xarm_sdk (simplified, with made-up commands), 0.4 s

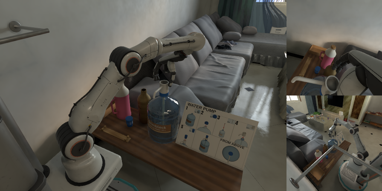R 648 -122 920, -20 9 -98, 34 94 2, 85, tips 21 13 177, 34 119 178, 9 120 178, -14 57 89, -31 57 82. Camera -211 -470 1415, 73 42 -54, 47 -88 -5
arm.set_servo_cartesian([648.5, -122.2, 920.1, 179.0, -12.5, 160.5])
arm.set_gripper_position(533)
arm.move_thumb(21.5, 12.9, 176.5)
arm.move_index(33.5, 119.4, 178.3)
arm.move_middle(9.2, 119.9, 178.0)
arm.move_ring(-14.0, 57.2, 89.0)
arm.move_little(-31.2, 57.0, 81.5)

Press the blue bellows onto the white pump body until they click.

arm.set_servo_cartesian([628.1, -51.9, 954.0, 179.1, -8.7, 161.5])
arm.set_gripper_position(538)
arm.move_thumb(21.3, 13.3, 176.5)
arm.move_index(33.4, 119.9, 178.3)
arm.move_middle(9.1, 119.5, 178.1)
arm.move_ring(-13.9, 57.3, 93.0)
arm.move_little(-30.1, 55.3, 84.5)
